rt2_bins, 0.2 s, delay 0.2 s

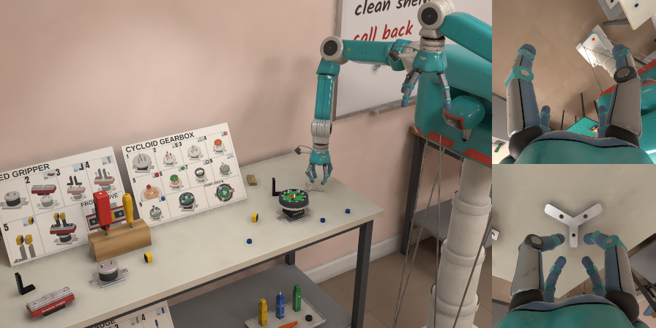R 254 -505 53, 0 0 -100, -99 12 0, 42, tips 0 -28 123, 28 0 123, 0 27 123, -28 0 123. L 409 92 607, 0 0 -100, 0 -100 0, 126, tips 0 73 123, 73 0 123, 0 -73 123, -73 0 123. Base. Camera 1551 1070 1151, -47 -76 -45, -85 53 -1

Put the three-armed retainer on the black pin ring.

0 128 128 116 128 128 130 170 128 128 128 128 128 128 128 128 128 128 128 128 128 128 128 128 128 128 0 128 128 128 128 128 128 128 128 128 128 128 128 128 128 128
